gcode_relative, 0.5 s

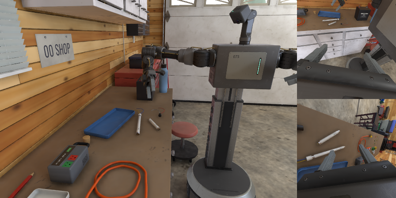R 358 -558 176, 71 18 -68, 61 34 72, 72. L 424 92 284, -30 -82 -48, -92 39 -8, 110. Camera 1323 -445 492, -93 -12 -34, -13 99 0

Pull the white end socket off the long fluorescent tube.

T1 G91 G1 X21.7 Y-23.7 Z-28.4 A20.7 B17.7 C-29.6 S60.0
T2 G91 G1 X0.0 Y0.1 Z0.0
